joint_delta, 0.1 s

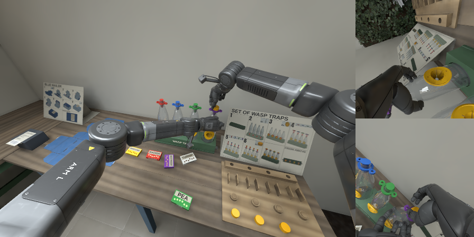R joints 105 30 -99 70 76 -66 48, 651 -187 310, 1 0 -100, 100 -6 0, 22, tips 22 33 123, 23 70 125, 6 71 125, -10 41 62, -21 39 56. L joints 84 -1 -106 59 20 -4 -3, 640 -192 206, 89 -27 -37, 29 96 1, 58, tips 14 -11 124, 24 -86 125, 6 -84 126, -10 -43 56, -22 -41 51. Torso joints 358. Base. Head 0 36. Camera 84 -2 645, 80 0 -59, 0 -100 0

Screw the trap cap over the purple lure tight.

R498504502501503504489534t491474501i500507500m501508500r500500502l500500501 L499501502495500504500502t501502500i499500500m500500500r500500500l500500500 B500500500 E501500
